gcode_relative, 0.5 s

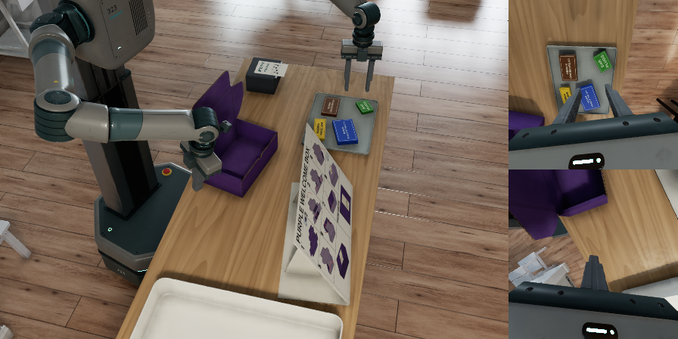R 592 -301 172, -21 -2 -98, 92 -34 -19, 0. L 773 358 137, 4 -10 -99, 89 46 -1, 58. Base. Camera 1326 -1055 1345, -39 55 -73, 84 54 -4

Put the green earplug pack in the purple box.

T1 G91 G1 X0.0 Y0.0 Z0.0 A0.0 B0.0 C0.0 S0.6
T2 G91 G1 X21.3 Y33.4 Z-11.2 A1.1 B-0.2 C16.6 S58.0
